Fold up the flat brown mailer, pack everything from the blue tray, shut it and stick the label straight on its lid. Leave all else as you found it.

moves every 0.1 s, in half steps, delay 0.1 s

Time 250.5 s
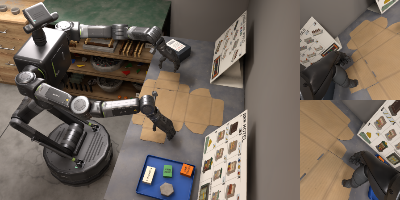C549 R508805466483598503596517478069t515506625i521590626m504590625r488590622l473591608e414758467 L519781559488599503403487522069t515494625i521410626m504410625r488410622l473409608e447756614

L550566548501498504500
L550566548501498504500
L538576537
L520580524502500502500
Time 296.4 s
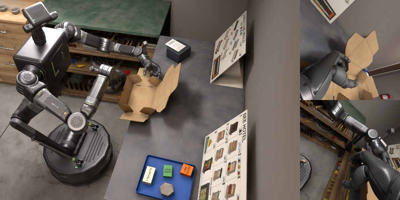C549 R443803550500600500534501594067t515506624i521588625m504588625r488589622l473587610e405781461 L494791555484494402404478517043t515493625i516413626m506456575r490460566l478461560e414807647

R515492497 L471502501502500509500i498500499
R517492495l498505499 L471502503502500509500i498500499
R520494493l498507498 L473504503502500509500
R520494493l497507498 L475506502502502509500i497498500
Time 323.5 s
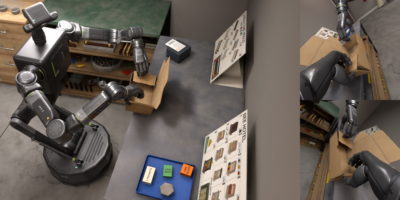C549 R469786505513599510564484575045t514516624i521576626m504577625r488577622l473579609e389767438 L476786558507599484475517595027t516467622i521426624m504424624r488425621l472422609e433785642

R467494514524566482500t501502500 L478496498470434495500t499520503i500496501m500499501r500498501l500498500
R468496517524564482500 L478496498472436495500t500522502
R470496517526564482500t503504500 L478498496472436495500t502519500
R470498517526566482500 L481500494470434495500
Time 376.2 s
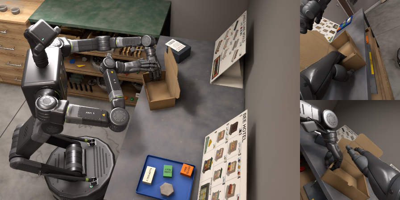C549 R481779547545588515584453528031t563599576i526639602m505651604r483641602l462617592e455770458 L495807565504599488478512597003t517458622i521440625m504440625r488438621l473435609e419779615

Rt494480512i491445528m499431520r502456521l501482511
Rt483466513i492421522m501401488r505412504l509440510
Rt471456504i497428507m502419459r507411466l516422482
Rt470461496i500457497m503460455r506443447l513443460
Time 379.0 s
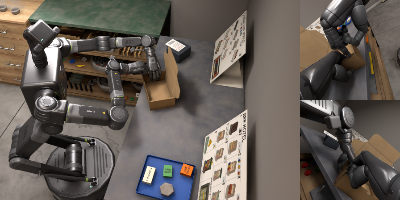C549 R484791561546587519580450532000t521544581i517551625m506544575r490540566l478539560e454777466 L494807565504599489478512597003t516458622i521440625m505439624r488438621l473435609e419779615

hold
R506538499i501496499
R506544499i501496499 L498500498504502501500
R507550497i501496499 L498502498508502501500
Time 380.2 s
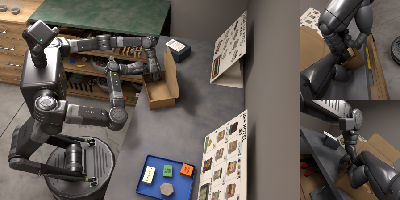C549 R483792561548585521579448531000t521544581i516553626m506544575r490540566l478539560e453778466 L494807565502600504477496597004t515459622i521440625m504440624r488439621l473435609e422775613

Ri502489496 L500510500502502502500
R506558499
R506554499i502490496
R504536499
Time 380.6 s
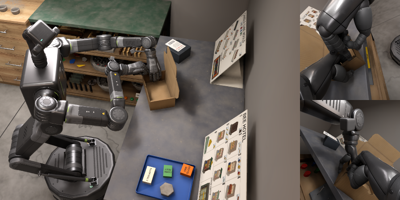C549 R484792561548586521580448531000t521544581i517550625m506544575r490540566l478539560e453778466 L494807565502600505478495597004t515459622i521441625m504440624r488439621l473435609e422775613

R504512499e503490505
R502486500e507478507
R499462492i501491497e508472501 Lt502479491m500512493r500501500
R500452455i501492497e506478465 L498504502
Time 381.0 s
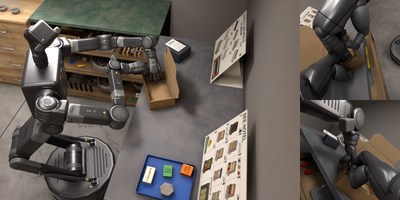C549 R485791561545588518581452532000t521544580i518544623m506544575r490540566l478539560e454775466 L495807565501600505478495598004t516459622i521441625m504440624r488439621l473435609e422775613

R507456416500502500500i499500500e505480426 L496500499
R521472396500506502500i499504501e500488411
R533484398500508502500e495492414
R542492402500512502500i499504502e490494419
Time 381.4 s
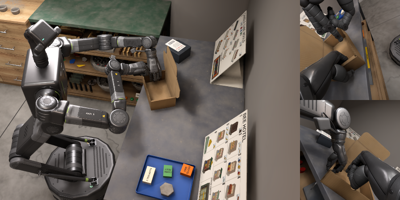C549 R487783547544588517582453531000t521543580i518543623m506544575r490540566l478539560e455771454 L494807565501600506478495597004t516459622i521441625m503441624r488439621l473435609e422774613

R548496405499514504500i499505502e487494424
R549498407499516504500i500502501e484494432
R551502408498516502500i500501500e481496436
R553516412498512502500e476504433
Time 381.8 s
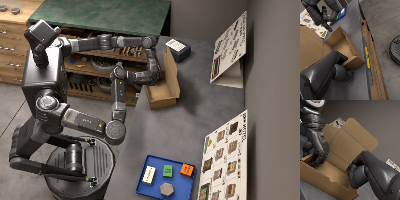C549 R497782527543589512586455523000t521544581i517548625m506544575r490540566l478539560e452770438 L494807565501600506478495597004t516459622i521441625m503441623r488439621l473435609e422775613

R549532424500508502500e474510440
R531534451
R511530484 L498500500
R500524500
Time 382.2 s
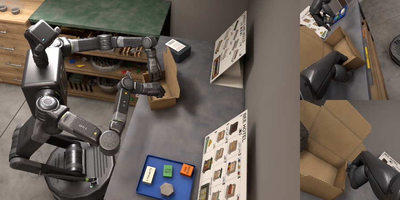C549 R506787511543590509588456518000t521544580i518546624m506544575r490540566l478539560e448772426 L494807565501600506478495597004t516460622i521441625m503441623r488439621l473435609e422775613

R497520504
R498510502
hold
hold
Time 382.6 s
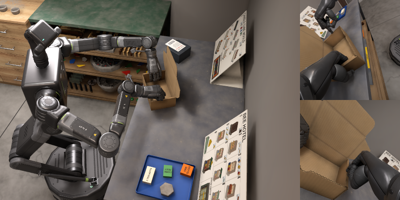C549 R507791511543590509588456518000t521544580i518546624m506544575r490540566l478539560e447774426 L494807565501600506478495597004t516459622i521441625m503441623r488439621l473435609e422775613

R498520500
R498538500
R498548500i499503501
R500554498i499503501
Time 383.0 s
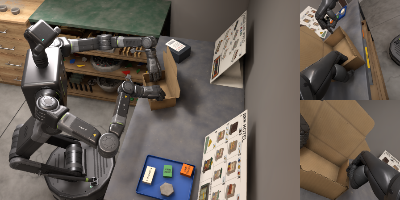C549 R506792511545589510587454518000t521544580i518547624m506544575r490540566l478539560e446775425 L494807565501600506478495597004t516459622i521440625m503440623r488439621l473435609e422775613

R502556498i499503501
R507552497
R509532498 Lt501479490r500503499
R511510498i500498499e506488503
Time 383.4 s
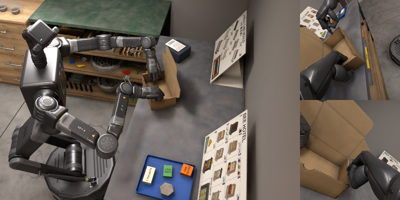C549 R505792511547588511586452517000t521544581i517551626m506544575r490540566l478539560e446776425 L493807565501600506478495597004t516459622i521440625m503441623r488439621l473435609e422775613

R511482498i500496499
R503458492i500497499
R481452462499504506500
R459464425498506512500
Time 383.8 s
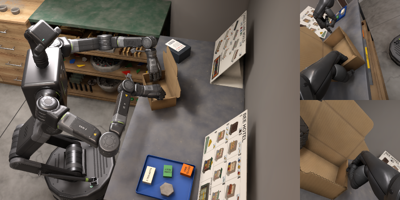C549 R507789511543590509588456518000t521544581i517547624m506544575r490540566l478539560e447772426 L494807565500600506478495598004t517459622i521440625m503441623r488440621l473435609e422775613

R448476405497508514500e461474422
R449480401497508514500e454470418
R451482404499508514500
R453482404499508516500
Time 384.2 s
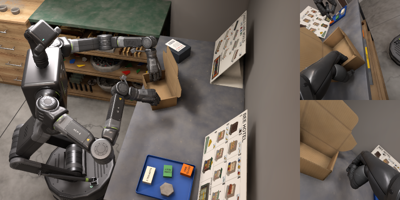C549 R497783493536593506592464514000t521544581i517547624m506544575r490540566l478539560e440767412 L494807565501600506478495597004t516459622i521440625m503441623r488441621l473435609e422774613

R452482406497508516500 L500500498500504500500
R453482404497508514500 L503498494500510500500
R461486403497506514500 L508498491500518500500
R472488399497502514500 L512498488500522500500t499479490i499515494m502511494r500500501
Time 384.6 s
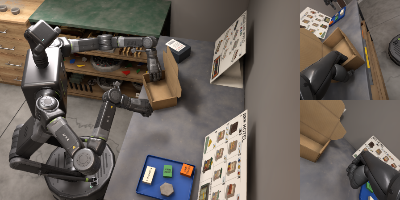C549 R487780473526596503596473509000t521544581i517547624m506544575r490540566l478539560e427761396 L495807564501600506482495598004t517459622i521440625m503441623r488441620l473435609e423774612

R487490396498498512500 L515498484500526498500r500501500
R499492394498496510500 L515498482500528498500
R505494393498494510500 L515498482500530500500r500503499
R510494392498492510500 L516498481500530500500
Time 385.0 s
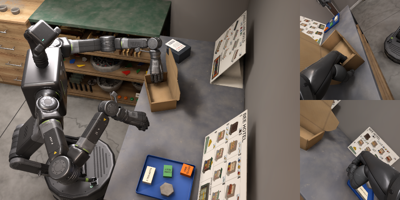C549 R484778451518598502598482509000t521544581i517547624m506544575r490540566l478539560e407755384 L498807561502600505499495600003t517459622i520440625m504442623r488442621l473435609e428771604

R511494394498490510500 L513498482500528500500
R509496394499492508500 L511498484500522498500
R509494394497492508500 L508498491500516498500
R509494396497492508500 L505498497500510500500t498484493i500512495m501507496
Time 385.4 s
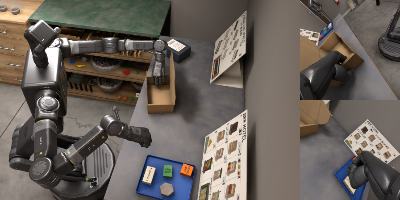C549 R486778428511599502598489515000t521544581i517547624m506544575r490540566l478539560e393749380 L501807557503600505519495598003t518459622i520440625m504443623r488444620l473435609e434765593

R509496396499492508500 L502498500500506500500t499494498i500504499m500502499
R510496392499492508500 Lt500501500i500499500m500499500r500499500l500499500
R510494392496490509500 Lt500502500i500499500r500498500l500498500
R508494402497490508500 Lt499502500i500499500m500498500r500497500l500497500
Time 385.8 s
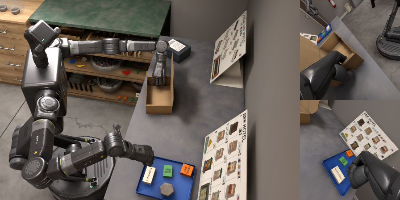C549 R488777405504600502598495521000t521544581i517547624m506544575r490540566l478539560e389747379 L502807556503600505524495597005t518460623i520438626m504442623r488444620l473435609e436763589

R505496440 L498500502t499502500i500498500m500498500r500497500l500497500
R499498482 L498498500t499508501i500495500m500494501r500492501l500494500
R496496501498500502500 Lt498517501i501488499m500487501r500490501l500489500
Lt498517501i501490500m500487502r500489501
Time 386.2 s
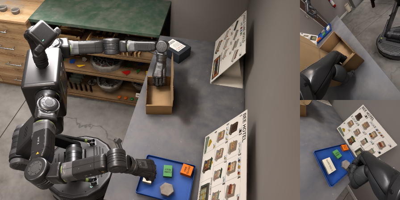C549 R489777391501600501597499526000t521544581i517547624m506544575r490540566l478539560e391748379 L502807556503600505524495597015t517466623i520434625m504437623r488438621l473429609e436763589

Lm500492501r500490501l499495500
R500498502 L498498500m500497501l499500500
hold
R498498502 Ll500501500
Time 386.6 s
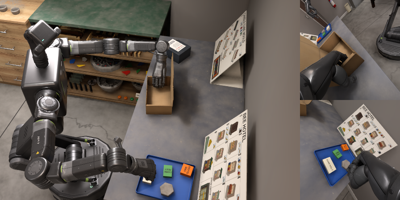C549 R489777391500600500597500526000t521544581i517547624m506544575r490540566l478539560e391748379 L502807556503600505524495597039t515480624i521426625m504427625r488427622l472422609e436763589

Lm500499500r500499500
hold
hold
hold
R497496504
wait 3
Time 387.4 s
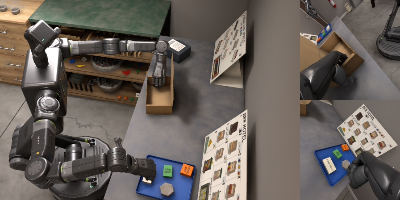C549 R489777392500600500597500526000t521544581i517547624m506544575r490540566l478539560e391748379 L502807556503600505524495597040t515481624i521426625m504425625r488425622l472423609e436763589

R505496507500498498500 L496480501t500502500i500498500m500498500r500498500l500498500
R510496510500496500500 L496456501
R514496513500496500500 L496426501
R514496513500496500500 L491408504500498500500
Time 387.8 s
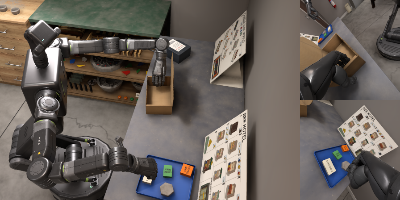C549 R491777393500600500596500527000t521544581i517547624m506544575r490540566l478539560e393749380 L502801556503600505524495597043t515482624i521424626m504424625r488424622l472421609e436762589

R512496510500496500500 L483416517500484500500e488474545
R512496512500494500500 L474436532498470500500
R512496512 L469464545496460499500
R514496513498496500500 L471482548496456499500
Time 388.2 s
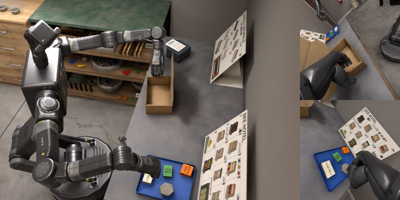C549 R494777395500600501595500531000t521544581i517547624m506544575r490540566l478539560e397751381 L499785560503600505510495599044t515483624i521424626m504423625r488423622l472421609e433757598

R514498511498496500500 L471490548498454502500
R514498511500494498500 L471490546498456502500
R512498510500494498500e516500503 L471490546498456500500
R512496510500496500500e517498505 L469490547496456499500
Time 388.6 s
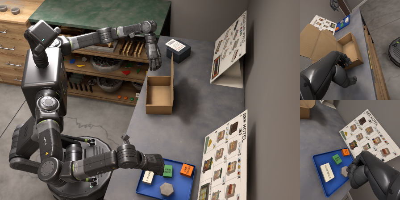C549 R498777397501600500594499534000t521544581i517547624m506544575r490540566l478539560e401752382 L493783570501600504477496597044t515483624i521424626m504423625r488423622l472421609e425763614

R512494510500496500500 L469488547496456499500
R514496513500496500500 L471488548498454500500
R514498513500496500500 L471490546498456502500
R514498511500494500500 L471490546498456502500
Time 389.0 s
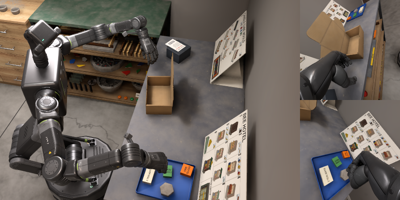C549 R501776399500600500593500537000t521544581i517547624m506544575r490540566l478539560e406753384 L487781581501600502444499583044t515483624i521424626m504423625r488423622l472421609e411766629

R514498511 L471490548498456500500
R512496510498496500500 L471490548496456499500
R512496510498496500500 L469490547496456499500
R512496510500494500500 L472490544498458500500
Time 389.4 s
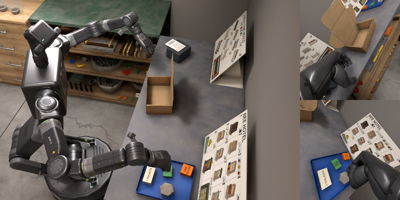C549 R504776401500600500592500540000t521544581i517547624m506544575r490540566l478539560e409753385 L482780589501600500423500563044t515483624i521424626m504423625r488423622l472421609e403766635

R507498507 L482492529500474500500
hold
hold
hold
